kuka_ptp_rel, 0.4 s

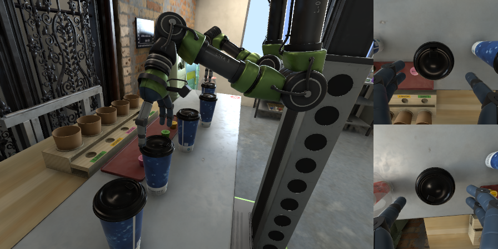R joints 27 -16 129 -35 -92 -125, 314 -412 208, 0 0 -100, 1 100 0, 106, tips 0 -62 146, 12 61 147, -12 61 147. L joints 10 -17 130 -38 -98 -117, 341 337 206, 0 0 -100, 10 100 0, 106, tips 0 62 145, 12 -61 147, -12 -61 147. Torso joints 709. Base. Camera 166 746 438, 20 -88 -43, -96 -26 7

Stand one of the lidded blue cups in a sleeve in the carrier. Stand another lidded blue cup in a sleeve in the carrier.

R: PTP_REL {A1 0.51, A2 -1.02, A3 -3.54, A4 0.19, A5 4.00, A6 2.22}
R: GRIP(106.1)
L: PTP_REL {A1 -0.14, A2 -1.43, A3 -3.18, A4 0.26, A5 3.54, A6 2.97}
L: GRIP(106.4)
